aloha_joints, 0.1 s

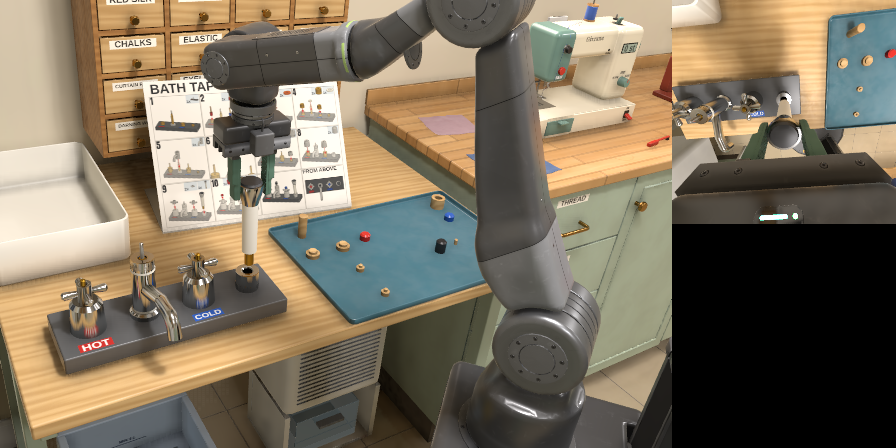R joints 9 30 77 0 73 32, 543 -146 229, 0 0 -100, -66 -75 0, 43. Torso joints 426. Camera 158 769 760, 22 -83 -51, -95 -30 9
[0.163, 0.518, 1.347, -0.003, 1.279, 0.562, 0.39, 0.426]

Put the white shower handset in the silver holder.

[0.163, 0.528, 1.362, -0.003, 1.254, 0.562, 0.30, 0.426]
